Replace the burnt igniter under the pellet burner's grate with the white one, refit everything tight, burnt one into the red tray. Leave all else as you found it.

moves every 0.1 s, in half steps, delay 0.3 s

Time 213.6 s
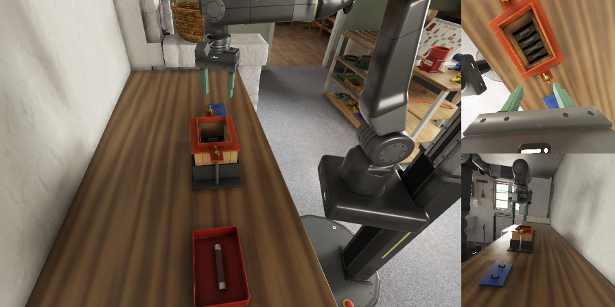C542 R497578404500600500403500526082e589500384

hold
hold
hold
hold
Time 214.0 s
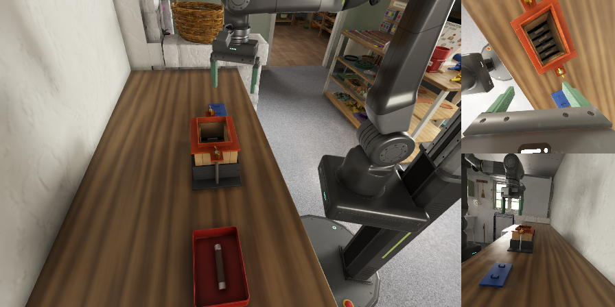C542 R505575402500600500403500526100e594498384

hold
hold
hold
hold
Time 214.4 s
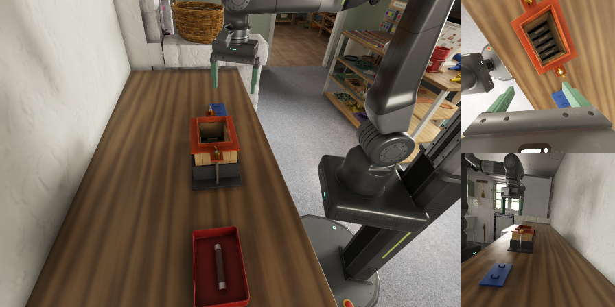C542 R505575402500600500403500526100e594498384

hold
hold
hold
hold
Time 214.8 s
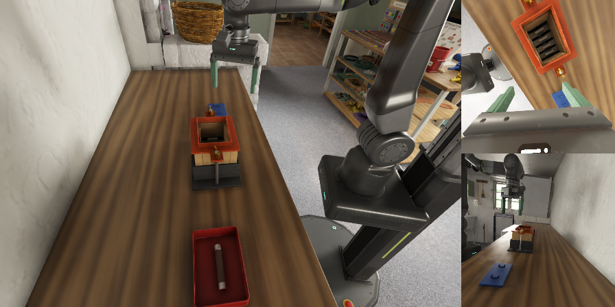C542 R505575402500600500403500526100e594498384

done
